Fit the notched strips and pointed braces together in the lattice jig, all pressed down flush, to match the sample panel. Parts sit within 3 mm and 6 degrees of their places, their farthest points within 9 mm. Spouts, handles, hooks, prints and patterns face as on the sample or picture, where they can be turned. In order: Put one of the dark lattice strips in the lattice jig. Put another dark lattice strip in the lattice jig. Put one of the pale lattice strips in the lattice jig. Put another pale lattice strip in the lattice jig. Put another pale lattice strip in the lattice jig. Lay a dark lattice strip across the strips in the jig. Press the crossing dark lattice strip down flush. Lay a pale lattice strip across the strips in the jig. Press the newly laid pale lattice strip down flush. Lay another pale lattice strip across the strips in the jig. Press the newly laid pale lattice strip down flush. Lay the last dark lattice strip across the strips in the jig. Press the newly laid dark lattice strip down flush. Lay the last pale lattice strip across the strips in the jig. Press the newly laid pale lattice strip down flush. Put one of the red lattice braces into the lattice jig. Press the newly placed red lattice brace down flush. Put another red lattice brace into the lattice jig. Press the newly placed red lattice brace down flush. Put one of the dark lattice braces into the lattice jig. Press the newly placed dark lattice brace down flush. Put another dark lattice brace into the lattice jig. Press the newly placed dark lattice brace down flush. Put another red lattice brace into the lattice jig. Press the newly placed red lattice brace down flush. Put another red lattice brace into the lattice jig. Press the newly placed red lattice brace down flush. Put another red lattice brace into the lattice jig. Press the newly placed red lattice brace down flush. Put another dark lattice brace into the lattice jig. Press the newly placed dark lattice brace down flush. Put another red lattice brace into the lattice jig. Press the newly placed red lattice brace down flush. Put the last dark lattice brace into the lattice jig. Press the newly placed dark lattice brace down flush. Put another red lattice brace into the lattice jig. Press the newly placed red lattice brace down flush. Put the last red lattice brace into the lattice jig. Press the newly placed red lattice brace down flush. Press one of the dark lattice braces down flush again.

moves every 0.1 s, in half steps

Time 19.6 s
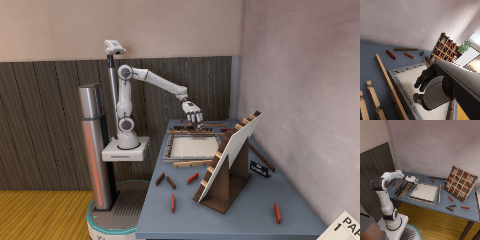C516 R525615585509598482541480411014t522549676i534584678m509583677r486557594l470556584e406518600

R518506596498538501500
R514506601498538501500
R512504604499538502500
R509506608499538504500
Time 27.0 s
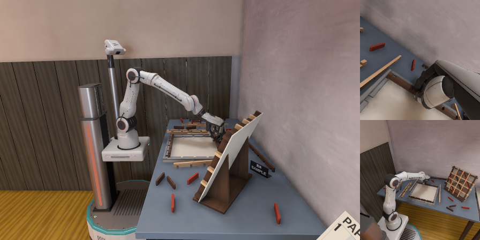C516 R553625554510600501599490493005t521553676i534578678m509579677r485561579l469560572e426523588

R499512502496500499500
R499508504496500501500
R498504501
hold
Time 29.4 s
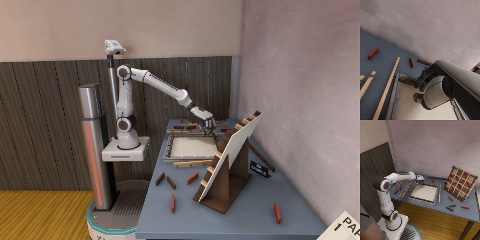C516 R540619569512599494589487457013t521549677i534583678m509583678r486558590l470555584e407518598

R466502543498530499500r500500503
R460502547498534499500r500500503
R457502553498536499500
R459504551498536499500
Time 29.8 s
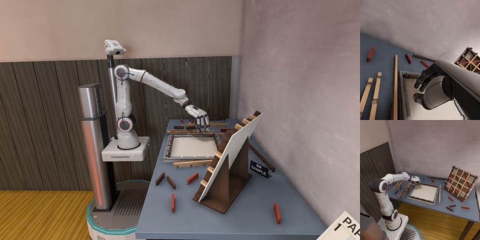C516 R532619579512599489576484437013t521549677i534583678m509584678r486557593l470555585e401518599

R459504551498536499500
R459504553500536500500
R457504553499536502500
R457506553499536502500
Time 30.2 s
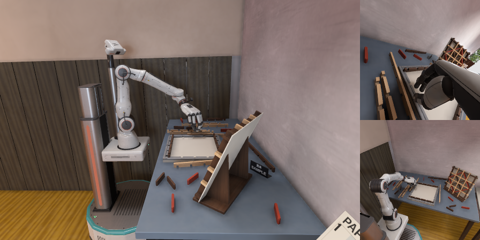C516 R523619590511598484556481419013t521549677i534583678m509584678r486557594l470555585e402518600

R457506553499536502500
R457506553499538504500
R459506553499538504500
R459506553499536504500
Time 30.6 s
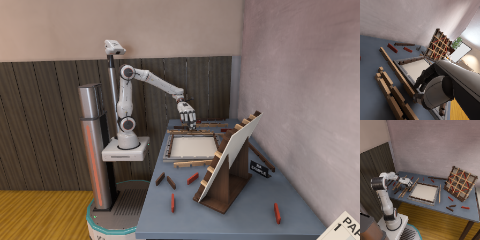C516 R514619601508598480532478408013t521549677i534583678m509584678r486557594l470555585e409519603

R457506553499536504500
R457504553499536504500
R459504551499536504500
R462506548499534504500
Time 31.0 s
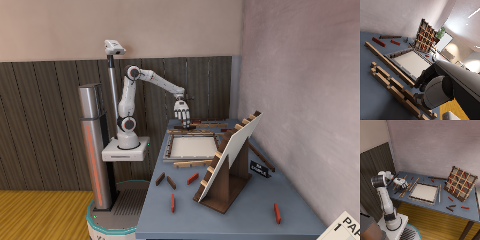C516 R506618610504597476509476403013t521549677i534583678m509584678r486557594l470555585e416520609

R471512538501526504500
R479518523501518504500
R489514511
hold
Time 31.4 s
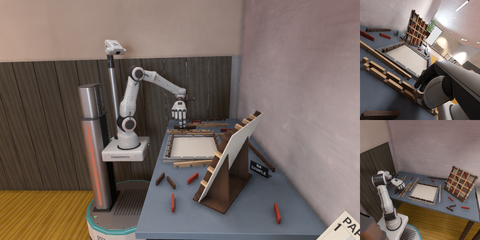C516 R501620617499597475493475403013t521549677i534583678m509584678r486557594l470555585e421522614

hold
hold
hold
hold
R499504502
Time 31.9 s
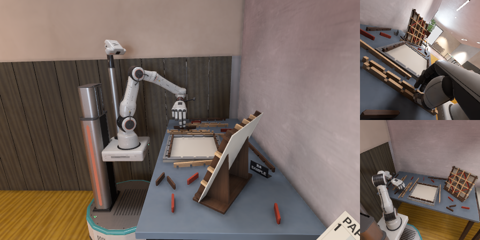C516 R500621617498597476493476403013t521549677i534583678m509584678r486557594l470555585e421522614

hold
hold
hold
R499512498500502500500
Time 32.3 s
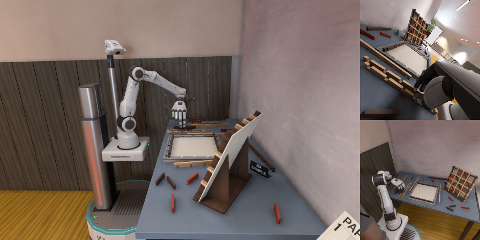C516 R500621618498597476493476403013t521549677i534583678m509584678r486557594l470555585e421522614

R499524496500504500500
R499532496
R499532498
R498526499
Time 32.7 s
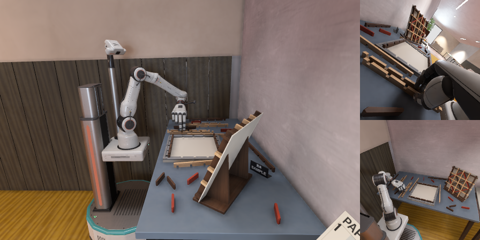C516 R500627617498597475491475403013t521549677i534583678m509584678r486557594l470555585e424523615

R500520500
hold
hold
hold
Rt500505500i500496500m500496500
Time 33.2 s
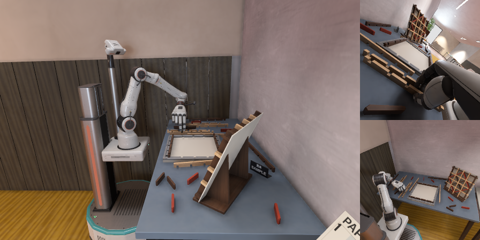C516 R500629617498597476491475403013t521549677i534583678m509583678r486557594l470555585e424523616

hold
Rt500505500i500495500m500496500
Rt501505498i499498499m500499499
R498504499500502500500t502515495i498494498m500494497r500500497l500501497
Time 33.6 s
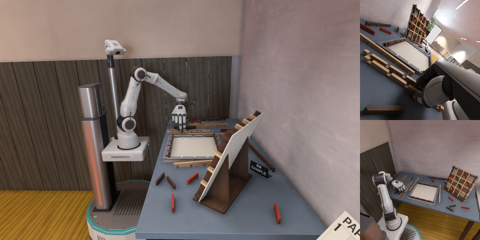C516 R500629617498597476491476403008t521552677i534580678m509581678r486557594l470555585e424523616

Rt503525490i497489495m499490494r500500496l501500496
R501486498t503526490i497488495m499488494r500500496l501501496
R501456496500498500500t503526490i498487495r500500496l501501496
R502436486502492501500r500500496l501501496
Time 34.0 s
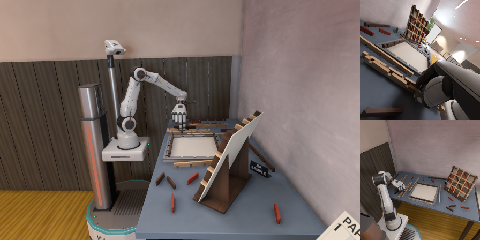C516 R500625617498597476491476403005t521554676i533580677m509580677r486557589l470556580e423523615

R505436466502482499500r499500496
R506456446502472499500i497488496r499501496l500501497
R508480438502466501500r500501496l500501497
R509498434502464501500
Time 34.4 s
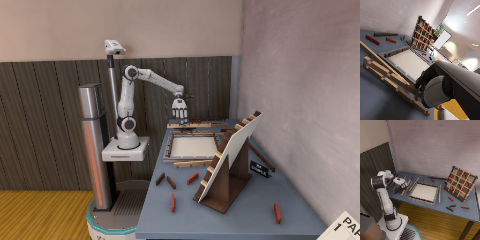C516 R502615607502598478510478403005t521554676i533580678m509580677r486558584l470558576e410519605

R510502432502464499500r500501497l500501497
R509502434502464499500
R509502434501464498500
R510502432501464498500r499502499l500501499
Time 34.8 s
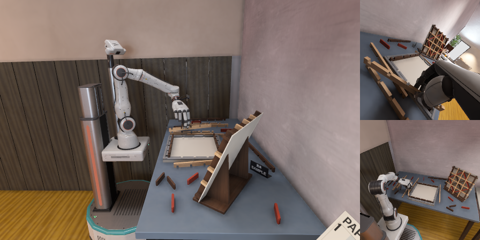C516 R505615593506598482536481409005t521554676i533580678m509580677r486559581l469559573e395518597

R509500434502464501500
R509500434502464501500
R510500432501466498500
R510502432501466498500
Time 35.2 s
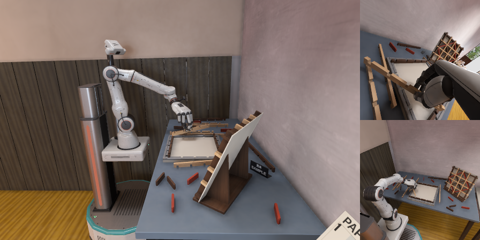C516 R507615579509599486559484421005t521554676i533580678m509580677r486560580l469559572e382520596

R511502435502464501500
R511502437502464501500
R510502440501468498500
R509500444501472498500
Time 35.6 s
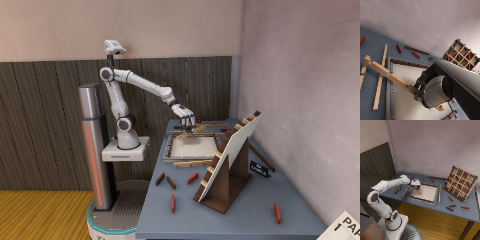C516 R509615566510599491578487439005t521554676i533580678m509580677r486560580l469559572e378521602

R507500450501476498500
R507500456501478498500
R506500462500480500500
R506500462500482500500
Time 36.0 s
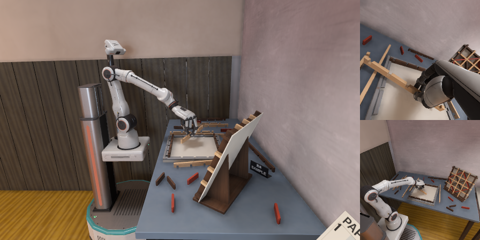C516 R511615557510599494588488453005t521554676i533580678m509580677r486560580l469559572e382520605

R505502464500482500500
R505502464500482500500
R507502465500482500500t502526490i498488495m499490496r500501499
R508502463499480502500
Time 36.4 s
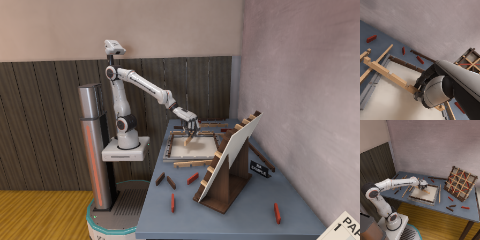C516 R512615549510599496593489466005t521554676i533580678m509580677r486560580l469559572e388519605

R507502458499478502500
R507502456500476500500
R509502451500472500500
R511502443499468502500
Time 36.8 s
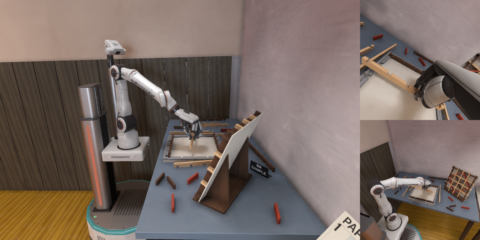C516 R514615540510600498598490483005t521554676i534579677m508580677r486561579l469559572e398518600

R508518455499476502500
R504540478499488502500
R500538494500496500500
hold
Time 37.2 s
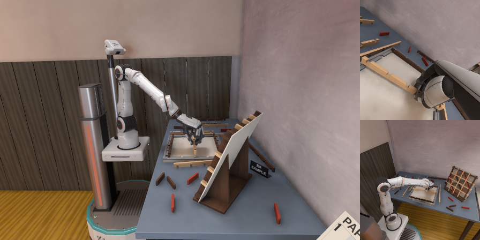C516 R515620534508600499600492495005t521554676i534579677m508580677r486561579l469559572e406518593

hold
hold
R499506502497504495500
R498508501496506493500
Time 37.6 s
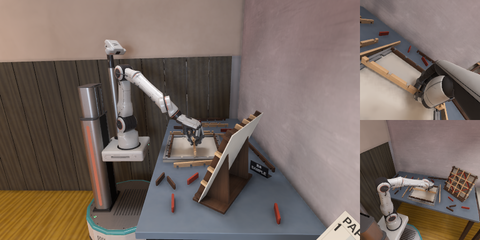C516 R515621534510599499599490494005t521554676i534579677m508580677r486561579l469559572e405518594

R498512501495504495500
R498512499
R499512502
R499510504
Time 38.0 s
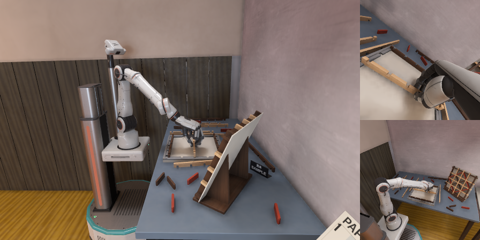C516 R515623534512599496599487493005t521554676i534579677m508580677r486561579l469559572e404518594

R499510502502500501500
R500510500
R501510498504500499500
R499510498
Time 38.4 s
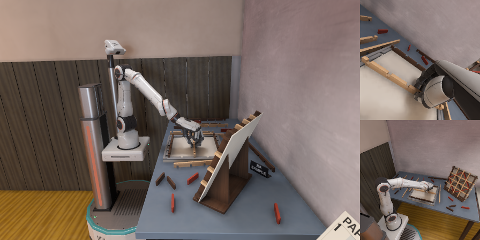C516 R515625534512599498599488492005t521554676i534579677m508580677r486561579l469559572e405518593

R499508498
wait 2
Rt501513496i499494498m500494498
Rt500499500i500499500m500499500
Ri500501500m500501500
Rt500499500i500502500m500502500
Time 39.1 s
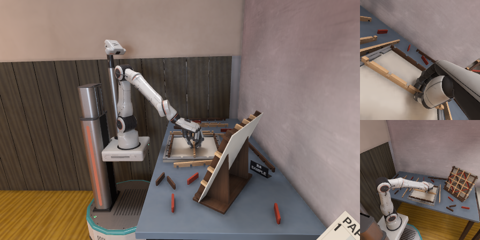C516 R515626534513599499599487492008t521552677i534580678m508581678r486561579l469559572e406518593

Rt500499500
hold
R499484502
R501454504500498500500
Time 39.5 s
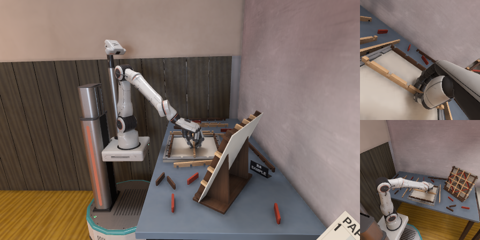C516 R515625534513599499599487492010t520551677i534582678m508583677r486561579l469559572e405518594

R502442517500490500500
R504458538501476502500t500499500i500501500r500498506l501498505
R506480553501466502500t501499500r500498505l500498504
R507494560499462502500m500501500r500497509l501497508
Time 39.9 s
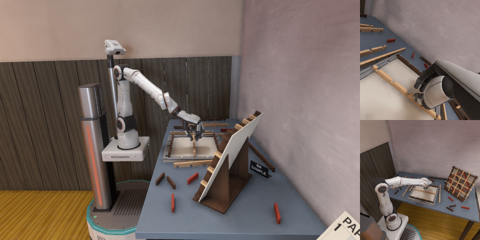C516 R516615541512599501599488508011t521550677i534582678m508583677r486559584l469558576e403518596

R508500562499462502500i500501500r500499507l500499505
R508504562501460502500r500499506l500500504
R508504562504460501500l501500502
R508502562502460501500r500500503l501500502
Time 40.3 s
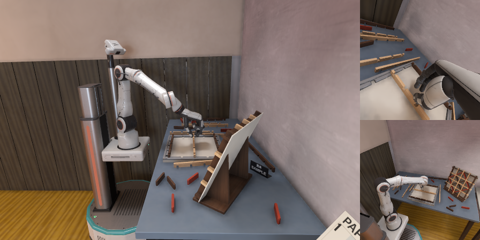C516 R518615554510599503593490536012t521550676i534583678m509584677r486557591l469557581e405518594

R508502562501462502500l501500502
R508504562501462502500r500500502l500500502
R509504560502462501500l500499502
R509502560502460501500
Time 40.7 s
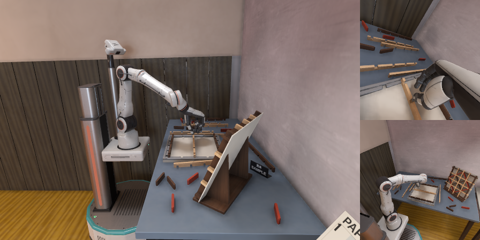C516 R519615568508600505579491560012t521550676i534583678m509584677r486557594l469556584e409519593

R509502560501462502500
R508502562501462502500l501500500
R508504564501462502500
R508504562502460501500
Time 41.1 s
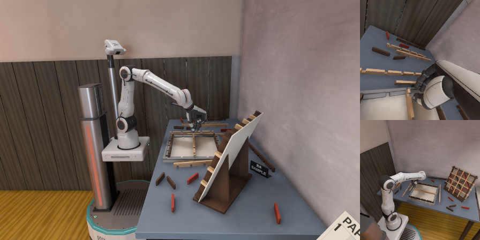C516 R521615581505600506559492580012t521550676i534583678m509584677r486557594l470555585e415520591

R506504562500462500500
R508502562499462502500
R508502562499462502500
R509502560502462501500
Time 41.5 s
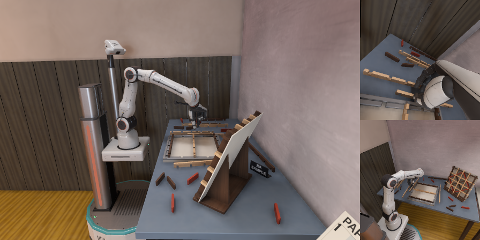C516 R522615594502600506533494594012t521550676i534583678m509584677r486557594l470556585e422522591

R507502560502462501500
R507502560499462502500
R506516547499472502500
R503536526502484501500
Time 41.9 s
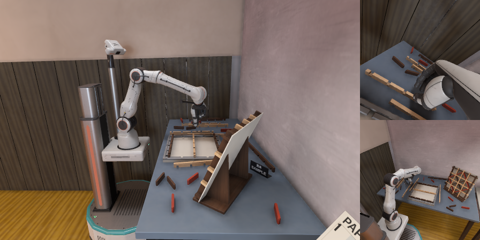C516 R524616606500600505508495600012t521550676i534583678m509584677r486557594l470556585e430524592

R502540509
R499524502
hold
hold
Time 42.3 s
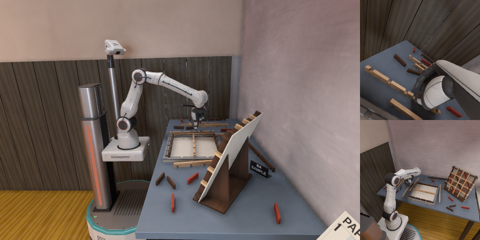C516 R524621608499600507505494600012t521550676i534583678m509584677r486557594l470556585e433525591

hold
R499512498
R499524498500498500500
R499532498
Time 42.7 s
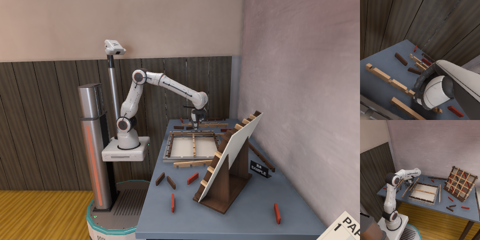C516 R524624607499600507504493600012t521550676i534583678m509584677r486557594l470556585e434525591

R499532498500498500500
R499528498
R498522499
R498512499
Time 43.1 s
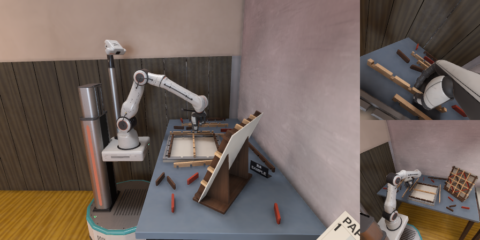C516 R524630607499600507504493600012t521550676i534583678m509584677r486557594l470556585e436526591

hold
hold
Rt500502500i500498500m500498500
Rt500505500i500496500m500496500
hold
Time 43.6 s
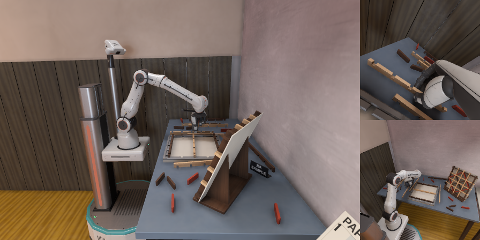C516 R524630607499600507504493600008t521552677i534581678m509581678r486557594l470556585e436526591

Rt500499500i500496500m500499500
Rt501509497i499497499m500497498r500500498l500500499
Rt502520493i498492497m500492496r500500496l500500496
R498498499t503528489i497489495m499489494r500500496l501500496
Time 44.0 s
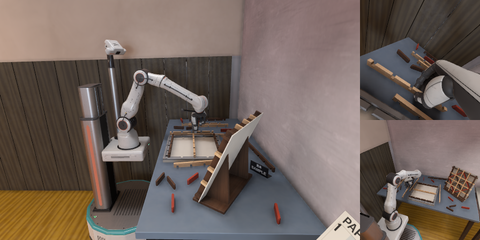C516 R524630607499600507504493600005t521554676i534580678m509581677r486557591l470556582e436526591

R498470499t503526490r500500496l501501496
R497440495500504500500i497488495m499488494r500500496l501501496
R492432477500516500500m500488495r500500496
R482446458500526500500r500501496l500501497
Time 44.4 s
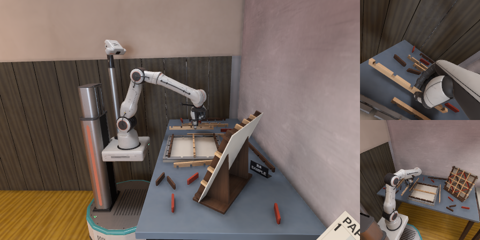C516 R523618604500600506512494599005t521554676i533580677m509580677r486557586l470557577e430524591

R477470446500534500500r500501496l500501497
R478490444500538500500
R478504444500538500500r499501496l500501497
R476504442498538499500
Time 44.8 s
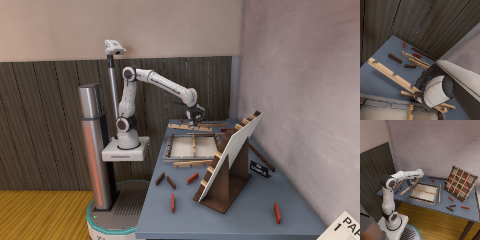C516 R518615592502600507539493592005t521554676i533580677m509580677r486558582l469558574e419521591

R476502442498536499500
R476500442498538499500r500502498l500501499
R478500442498538499500
R478502444498536501500
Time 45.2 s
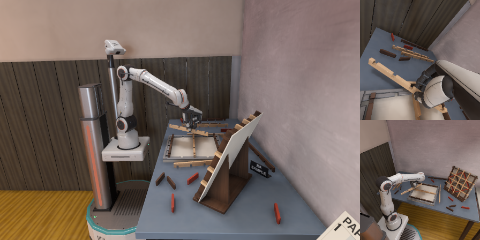C516 R513615579504600506563493577005t521554676i533580677m509580677r486560580l469559572e410519593

R478502444498538501500
R476502444498538499500
R476500444498538499500
R478502442498538499500
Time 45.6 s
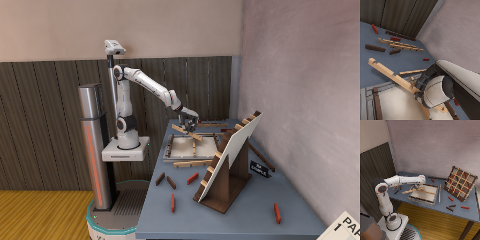C516 R508615567505600504583493556005t521554676i533580677m509580677r486560580l469559572e402518597

R478502442498538499500
R478502442498538501500
R478500444498536501500
R478502444498536501500
